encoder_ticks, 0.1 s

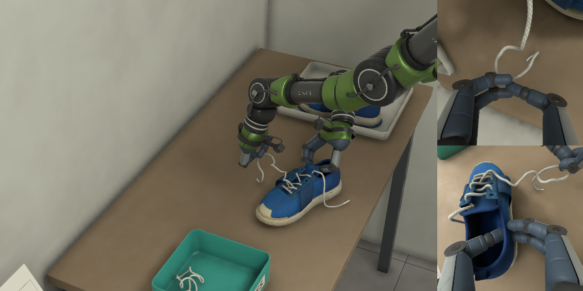R joints -11 8 57 56 -82 12, 484 14 53, 36 55 -75, 83 -56 -2, 1, tips 0 -11 128, 12 4 130, -12 9 132. L joints -17 31 37 -20 -60 -70, 630 36 68, 14 -43 -89, 21 89 -40, 0, tips 0 2 127, 12 -6 130, -12 -1 129. Torso joints 822. Base. Camera 23 1438 1213, 37 -72 -59, -89 -45 -1
1925,2143,2694,2682,1119,2189,1,0,-11,128,12,4,130,-12,9,132,1858,2395,2470,1816,1371,1249,0,0,2,127,12,-6,130,-12,-1,129,822,0,0,2048

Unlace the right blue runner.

1926,2141,2684,2682,1133,2164,0,0,4,118,12,-5,122,-12,-6,122,1858,2397,2468,1814,1372,1251,0,0,-8,119,12,4,124,-12,6,124,822,0,0,2048
